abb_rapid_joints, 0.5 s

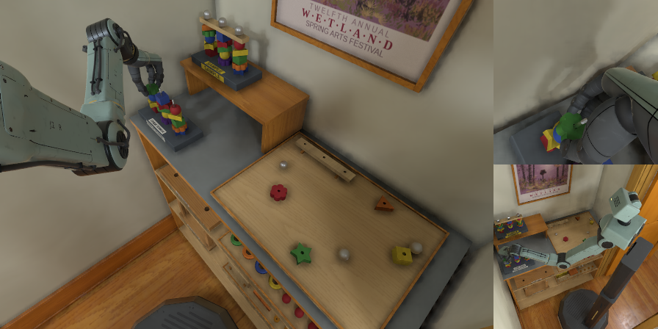R joints -34 30 79 -18 -76 30, 671 350 133, -1 0 -100, 100 7 -1, 37, tips 20 27 148, 31 83 150, 7 84 149, -13 52 68. Torso joints 833. Base. Camera 55 -283 678, 59 25 -76, 39 -92 0
MoveAbsJ [-34.4,29.7,78.6,-18.2,-76.3,29.9], vmax, fine, tool0;
g_MoveTo 36.8;
Set_thumb [19.5,27.4,148.3];
Set_index [31.5,82.9,150.2];
Set_middle [7.3,83.7,149.4];
Set_ring [-13.4,51.7,67.8];
Set_torso [832.7];
Set_base [0.0,0.0,0.0];

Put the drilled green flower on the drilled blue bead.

MoveAbsJ [-34.4,29.3,77.7,-18.4,-74.9,30.4], vmax, fine, tool0;
g_MoveTo 23.9;
Set_thumb [19.6,26.2,148.2];
Set_index [31.5,83.9,150.2];
Set_middle [7.4,84.7,149.4];
Set_ring [-13.3,50.9,68.2];
Set_base [0.2,0.0,0.0];
